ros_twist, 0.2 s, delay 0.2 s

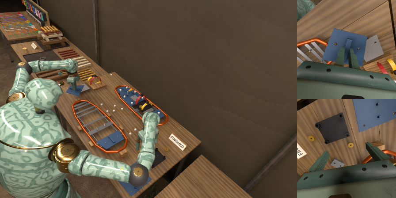R 511 -372 933, 0 0 -100, -96 27 0, 110. L 512 378 924, 0 1 -100, 77 63 1, 13. Base. Camera -77 -744 1829, 64 45 -62, 65 -75 12

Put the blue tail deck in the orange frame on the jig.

right_twist: {linear: {x: 0.000, y: 0.000, z: 0.000}, angular: {x: 0.00, y: 0.00, z: 0.00}}
right_gripper: {position: 0.110}
left_twist: {linear: {x: -0.047, y: -0.206, z: -0.036}, angular: {x: 0.03, y: -0.02, z: -1.14}}
left_gripper: {position: 0.000}
cmd_vel: {linear: {x: 0.000, y: 0.000}, angular: {z: 0.00}}
